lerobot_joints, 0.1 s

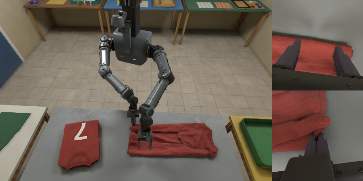R joints 74 -18 -87 49 -55 -38 123, 584 232 812, 53 22 -82, 33 -94 -4, 5. L joints 101 30 -124 54 -50 4 -42, 754 379 878, 48 14 -87, 29 -96 1, 68. Torso joints 311. Base. Camera 1124 460 1937, -60 -23 -76, -35 94 0
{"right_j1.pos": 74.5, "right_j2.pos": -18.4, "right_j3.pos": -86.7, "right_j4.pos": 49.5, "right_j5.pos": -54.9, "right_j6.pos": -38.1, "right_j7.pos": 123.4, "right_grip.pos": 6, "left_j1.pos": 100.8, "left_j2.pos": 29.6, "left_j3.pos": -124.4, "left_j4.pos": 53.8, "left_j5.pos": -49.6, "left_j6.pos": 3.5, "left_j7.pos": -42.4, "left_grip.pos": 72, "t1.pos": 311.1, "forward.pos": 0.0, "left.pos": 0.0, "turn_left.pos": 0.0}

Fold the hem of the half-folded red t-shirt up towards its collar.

{"right_j1.pos": 75.2, "right_j2.pos": -19.4, "right_j3.pos": -88.4, "right_j4.pos": 48.3, "right_j5.pos": -54.6, "right_j6.pos": -36.5, "right_j7.pos": 124.4, "right_grip.pos": 5, "left_j1.pos": 100.7, "left_j2.pos": 29.6, "left_j3.pos": -124.4, "left_j4.pos": 53.7, "left_j5.pos": -49.4, "left_j6.pos": 3.5, "left_j7.pos": -42.4, "left_grip.pos": 72, "t1.pos": 312.5, "forward.pos": 0.9, "left.pos": -2.8, "turn_left.pos": -0.1}
